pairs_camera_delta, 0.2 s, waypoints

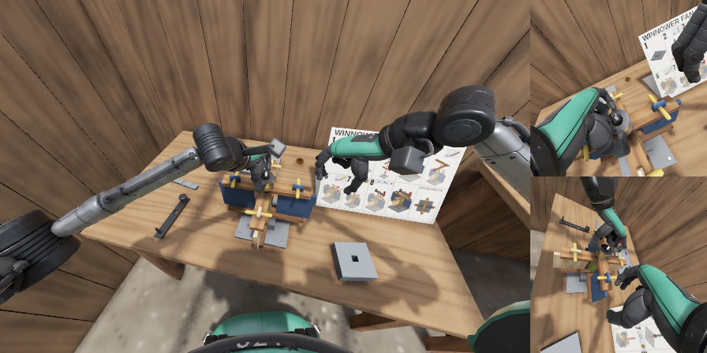R 159 11 404, -1 69 73, -69 -53 49, 50, tips 15 14 124, 24 79 125, 6 79 125, -10 40 66, -22 39 59. L 5 6 491, 28 67 69, -23 74 -63, 28, tips 15 -17 107, 16 -77 108, 6 -44 66, -10 -42 58, -22 -41 53. Base. Head -3 41. Camera 591, 1 -69 -73

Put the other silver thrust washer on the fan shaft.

R: position x=+0 y=+0 z=+0 grip=-1 thumb thumb_x=+0 thumb_y=+0 thumb_z=+0 index index_x=+0 index_y=+0 index_z=+0 middle middle_x=+0 middle_y=+0 middle_z=+0 ring ring_x=+0 ring_y=+0 ring_z=+0 little little_x=+0 little_y=+0 little_z=+0 | L: position x=-1 y=-10 z=-10 rotation rx=+0.0 ry=+0.2 rz=+0.2 grip=+5 thumb thumb_x=+0 thumb_y=+4 thumb_z=+3 index index_x=-1 index_y=-4 index_z=+3 middle middle_x=+0 middle_y=+1 middle_z=+2 ring ring_x=+0 ring_y=+0 ring_z=+3 little little_x=+0 little_y=+1 little_z=+2 | base forward=+0 left=+0 turn_left=+0.0
